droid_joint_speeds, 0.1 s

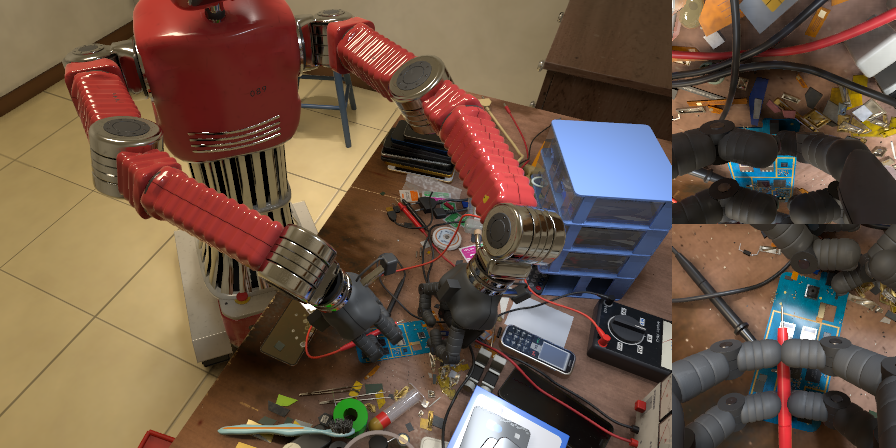R joints 118 -4 -104 36 132 -71 26, 728 106 27, 1 50 -86, 99 12 7, 0, tips 18 -8 130, 18 6 130, -18 9 131, -18 -10 131. L joints 121 11 -123 25 -38 88 0, 766 178 18, -5 -33 -94, 99 -16 1, 0, tips 0 1 147, 18 -11 108, -18 -11 108, -18 11 108. Torso joints 163. Camera 1093 -91 692, -65 22 -73, 32 95 0

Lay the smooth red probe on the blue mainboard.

[0.06, -0.08, -0.27, 0.08, 0.06, 0.31, 0.46, 1.00, 0.000, 0.000, 0.000, 0.000, 0.000, 0.000, 0.000, 0.000, 0.000, 0.000, 0.000, 0.000, -0.01, 0.00, 0.00, 0.00, 0.00, -0.01, 0.00, 1.00, 0.000, 0.000, 0.000, 0.000, 0.000, 0.000, 0.000, 0.000, 0.000, 0.000, 0.000, 0.000, 0.005]
